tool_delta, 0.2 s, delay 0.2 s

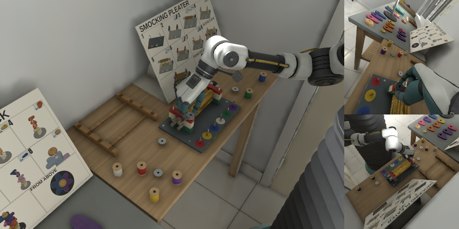R 81 694 687, 0 100 0, -79 0 -61, 11, tips 14 28 124, 16 63 126, 7 45 70, -10 41 62, -21 40 56. Base. Camera 789, 2 71 70, 100 -3 0

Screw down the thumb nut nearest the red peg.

R501500499500500500506t496496499i503504499m500500499r500500499l500500500 B500500500
